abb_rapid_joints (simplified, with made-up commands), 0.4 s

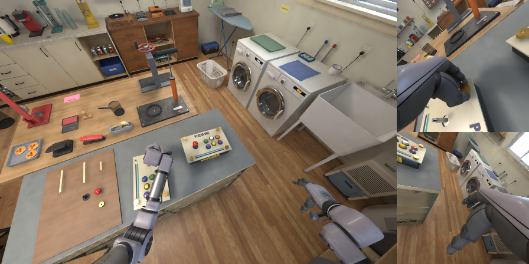R joints -30 65 126 28 -50 44, 399 -420 194, 0 0 -100, 100 0 0, 96, tips 15 -12 123, 26 105 124, 5 106 125, -16 106 122, -40 102 103. L joints 6 -1 90 -24 -67 40, 510 323 73, 0 0 -100, -81 -59 0, 17, tips 15 -30 124, 22 -63 126, 5 -60 125, -11 -40 61, -27 -38 56. Torso joints 775. Base. Head 11 57. Camera 228 14 855, 53 11 -84, 20 -98 0
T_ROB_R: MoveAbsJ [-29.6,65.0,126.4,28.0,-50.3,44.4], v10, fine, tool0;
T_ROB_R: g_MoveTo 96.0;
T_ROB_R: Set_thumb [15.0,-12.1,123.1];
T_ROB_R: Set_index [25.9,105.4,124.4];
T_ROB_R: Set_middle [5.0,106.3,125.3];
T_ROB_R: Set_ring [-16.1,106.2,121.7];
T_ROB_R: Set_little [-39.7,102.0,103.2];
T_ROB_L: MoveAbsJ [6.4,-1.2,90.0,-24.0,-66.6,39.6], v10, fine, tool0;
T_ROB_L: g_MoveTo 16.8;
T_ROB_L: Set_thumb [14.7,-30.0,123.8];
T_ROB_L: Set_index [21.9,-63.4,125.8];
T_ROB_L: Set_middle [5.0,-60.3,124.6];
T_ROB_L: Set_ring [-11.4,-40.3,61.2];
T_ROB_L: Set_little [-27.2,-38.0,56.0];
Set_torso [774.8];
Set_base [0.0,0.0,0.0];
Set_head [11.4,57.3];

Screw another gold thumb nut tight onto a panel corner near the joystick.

T_ROB_R: MoveAbsJ [-29.9,65.4,126.4,27.7,-49.9,44.8], v10, fine, tool0;
T_ROB_L: MoveAbsJ [4.9,12.5,96.3,20.2,-64.6,-12.2], v500, fine, tool0;
T_ROB_L: g_MoveTo 2.0;
T_ROB_L: Set_thumb [18.2,-55.3,114.7];
T_ROB_L: Set_index [20.9,-45.2,119.7];
T_ROB_L: Set_middle [5.0,-48.1,119.3];
T_ROB_L: Set_ring [-11.4,-40.8,58.3];
T_ROB_L: Set_little [-27.2,-38.5,53.0];
Set_base [-0.1,-0.1,0.0];
Set_head [11.3,57.3];
